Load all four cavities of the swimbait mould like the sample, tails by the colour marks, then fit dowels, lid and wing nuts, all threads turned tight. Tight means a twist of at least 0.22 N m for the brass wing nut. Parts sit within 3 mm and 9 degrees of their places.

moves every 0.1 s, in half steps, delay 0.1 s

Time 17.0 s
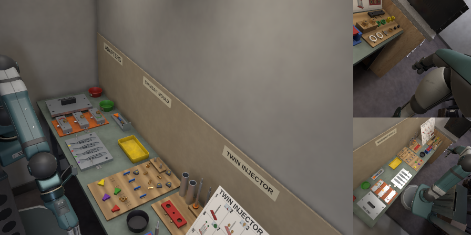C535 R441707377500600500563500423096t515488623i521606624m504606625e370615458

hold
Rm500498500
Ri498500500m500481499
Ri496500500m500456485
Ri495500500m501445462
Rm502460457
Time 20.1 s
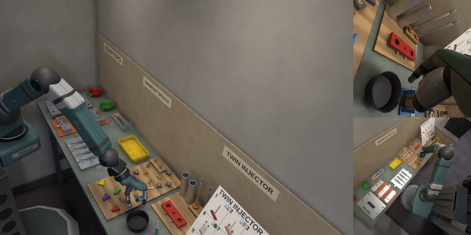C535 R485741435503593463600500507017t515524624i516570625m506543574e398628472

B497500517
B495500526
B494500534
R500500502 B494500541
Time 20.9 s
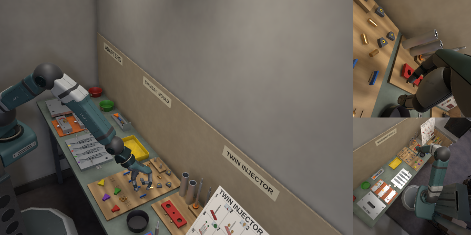C535 R489741460509593464597500525017t515524624i516570625m506543574e397628481

R500500502 B488499572
B487499575
B487499579
R498500502 B486499582
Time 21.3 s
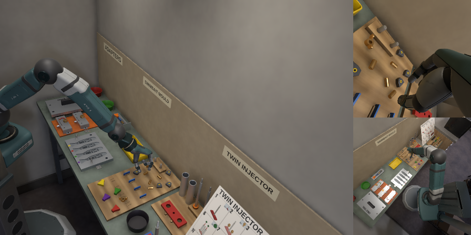C535 R488741489517593467589500545017t515524624i516570625m506543574e393628490

B486499584
B486499585
B486499585
B486499585
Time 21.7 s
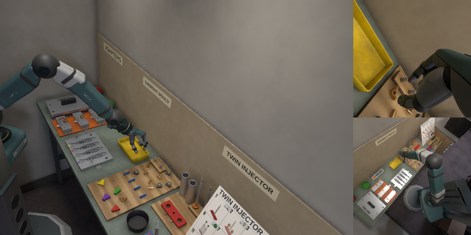C535 R477741527525593473574500568017t515524624i516570625m506543574e385628503

B487499583
B487499581
B487499577
B488499573
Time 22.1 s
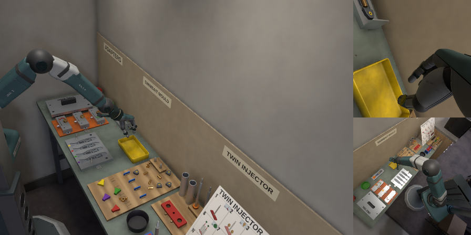C535 R459741556531593480555500583017t515524624i516570625m506543574e376628510

B489499568
B490499563
R500500500 B490499557
B491499550
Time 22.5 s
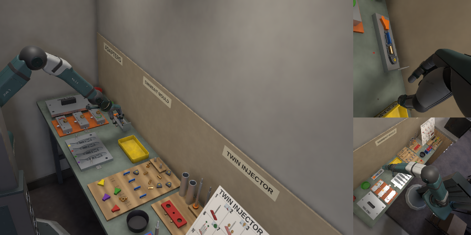C535 R442741574534593485540500592017t515524624i516570625m506543574e369628514

B493499542
R500500500 B495499534
B496499527
R502500500 B497499519
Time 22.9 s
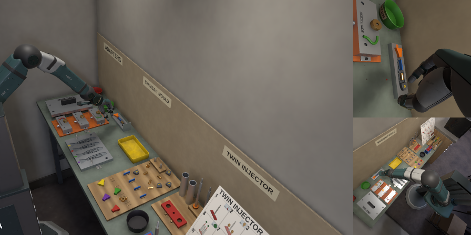C535 R428741585536593490528500596017t515524624i516570625m506543574e363628516

B498499511
B498499504
R500500500 B493500500
B485500499
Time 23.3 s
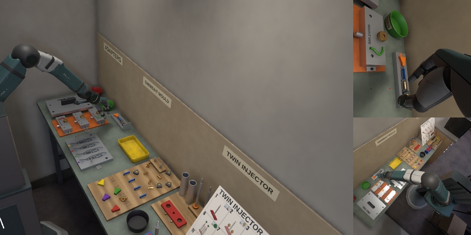C535 R424741588536593491524500597017t515524624i516570625m506543574e362628516

B476500499
B467500498
B459500496
B453500496
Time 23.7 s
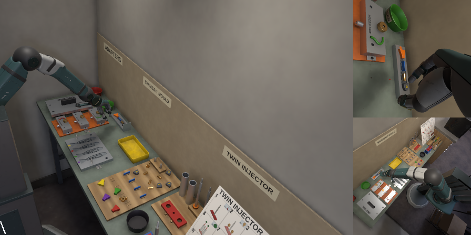C535 R429741581536593491524500597017t515524624i516570625m506543574e367628509

B446500497
B440500498
B435500498
B432500498
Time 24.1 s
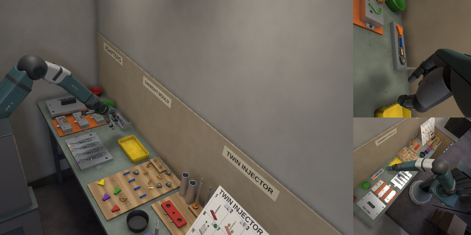C535 R444741559536593491524500597017t515524624i516570625m506543574e384628485

B430500498
B428500499
B427500499
B428500498
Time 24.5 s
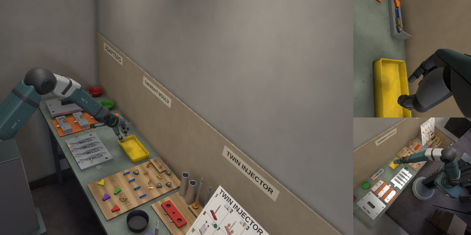C535 R459741538536593491524500597017t515524624i516570625m506543574e396628466

B430500498
B433500499
B436500499
B441500499
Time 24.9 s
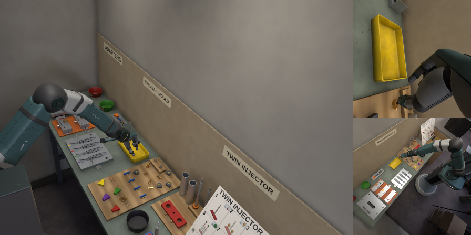C535 R476741513536593491524500597017t515524624i516570625m506543574e413628441

B446501499
B453501499
B460500500
B468500502
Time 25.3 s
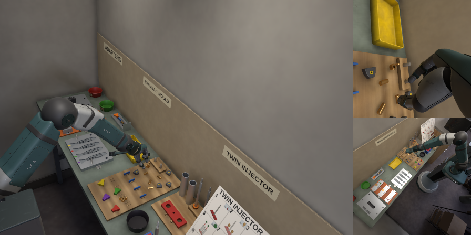C535 R490741493536593491525500597017t515524624i516570625m506543574e427628422

B476500500
B484500499
hold
hold
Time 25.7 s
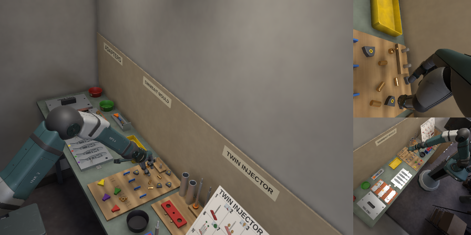C535 R496741484536593491525500597017t515524624i516570625m506543574e433628413

hold
hold
hold
hold
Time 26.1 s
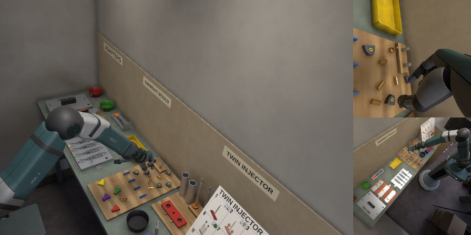C535 R496741484536593491525500597017t515524624i516570625m506543574e433628413

hold
R502524502
R505548503
R505556505
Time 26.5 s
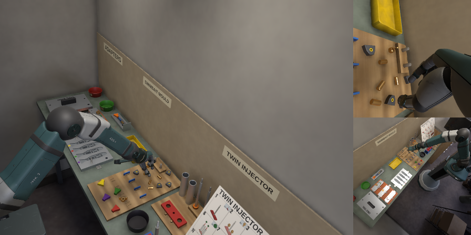C535 R496742484536593491525500597017t515524624i516570625m506543574e434629413

R503546503
R500526502
hold
R500502500
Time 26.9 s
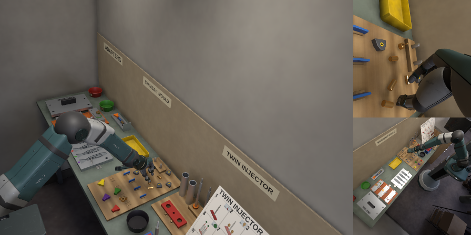C535 R497752485536593491525500597017t515524624i516570625m506543574e437635417

hold
R500504500
R497520507500496498500
R497538513499494496500
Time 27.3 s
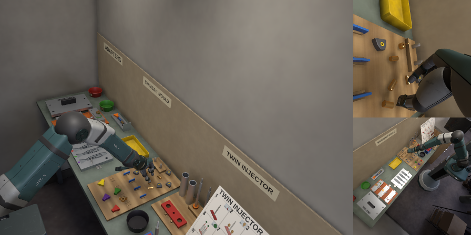C535 R497753485536593491525500597017t515524624i516570625m506543574e437635417

R498544511499494496500
R497538507
R498522502
R498508500
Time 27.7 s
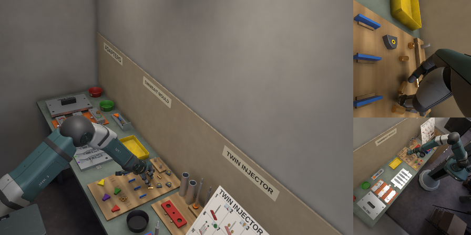C535 R496761487538592491521500598017t515524624i516570625m506543574e439642421

hold
Rt500506500i499496500
hold
Ri500495500
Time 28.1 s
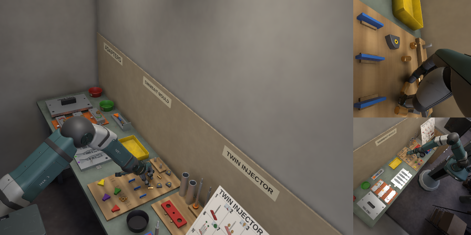C535 R496761487538592492521500598016t515525625i515568625m506543574e439642421

Rt501507500i501495500
Ri501495500
Rt501506500i501494500
Rt501505499i500496499
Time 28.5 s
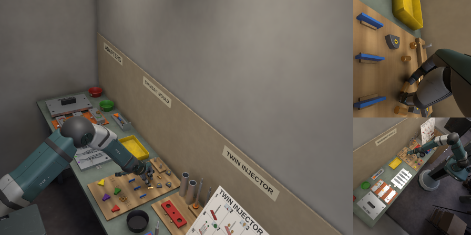C535 R496761487538592492521500598010t514528625i515565626m506543574e439642421

Rt501509497i501492497m500500498
R500504500t502513496i502489496m500500497
Rm500500497
Rm500500497
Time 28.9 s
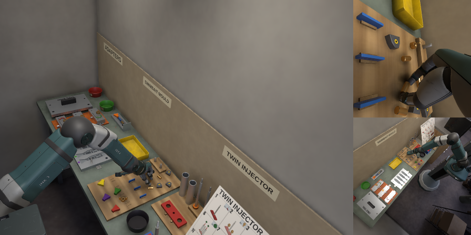C535 R496761487538592492521500598009t514529625i516563625m506544572e439642421

Rm500500497
Rm500500497
hold
Rm500500497
R498502500
R498494500m500500497
R497484497500502502500
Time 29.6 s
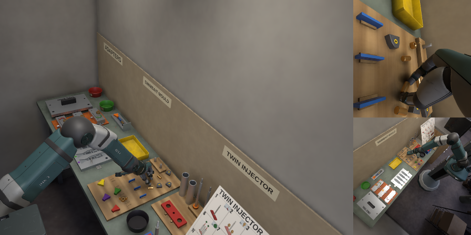C535 R497761487538592492521500598009t514529625i516563625m507544566e439642421

R485472479506516511500t502510498i501491498m500501497
R470468457513532522500t501507499i500494499m500501498
R453472432522550534500t501506499i500495499m500501500
R443478414526562544500i500494498m500500502
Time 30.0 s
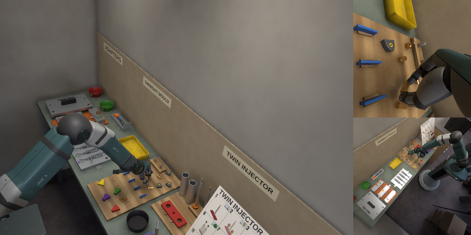C535 R492756481527596493536496593010t515530625i515564626m507545563e436633416

R437482407528568545500t501507498i501492498
R438484409528566543500t501508498i501491498m500500501
R449488425522556534500t501510497i502490497m500500499
R464492444516542525500i502489497
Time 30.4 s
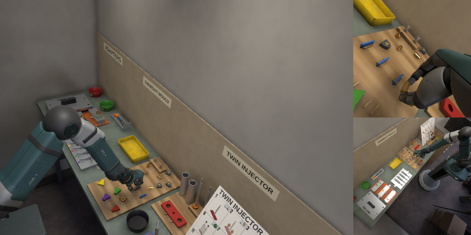C535 R477752463496600509576497565009t515530625i515564626m507545565e431622407

R481496469507524515500t501512497i502488497
Rt501509498i501492498m500501499
R500500498t500506499i500495499m500500501
hold
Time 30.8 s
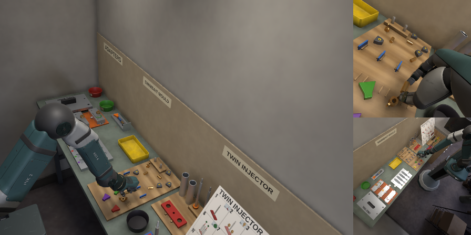C535 R473751458489598515585501553009t515530625i516564626m507545563e430620405

Rm500499502
Rm500500502 B505500499
R500500502500500500500 B514500500
B524500501
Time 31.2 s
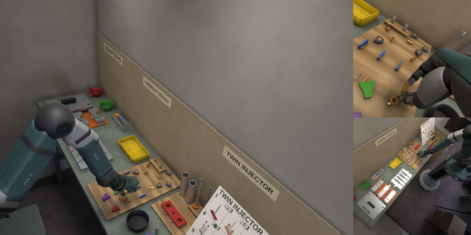C535 R473751458489598515585502553010t515529625i515564626m507544565e430620405

B534500502
R498500500 B543500502
B551500502
B557500503
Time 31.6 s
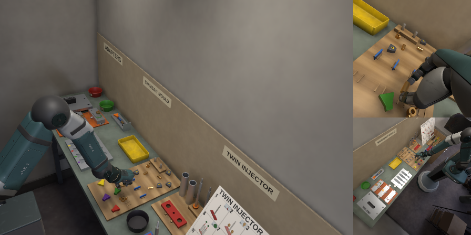C535 R464751472489598515585502553010t515529625i515564626m507544566e419620421

B562500503
B567500503
B570500502
B570500502
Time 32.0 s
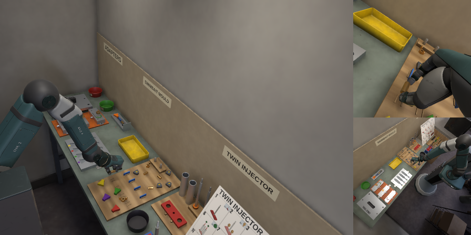C535 R448751495489598515584502554010t515529625i515564626m507544566e403620444

B570500502
B568500503
B565500503
B560500502
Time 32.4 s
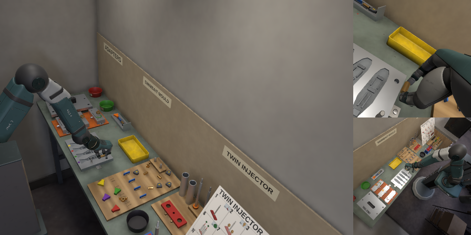C535 R430751519489598515584502554010t515529625i515564626m507544566e386620468

B554500502
B546500502
B538500501
B529500501
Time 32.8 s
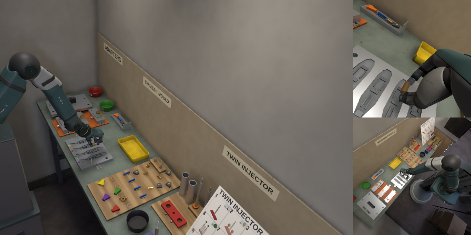C535 R417751537489598515584502555010t515529625i515564626m507544566e375620484

B519500500
B509500500
hold
hold
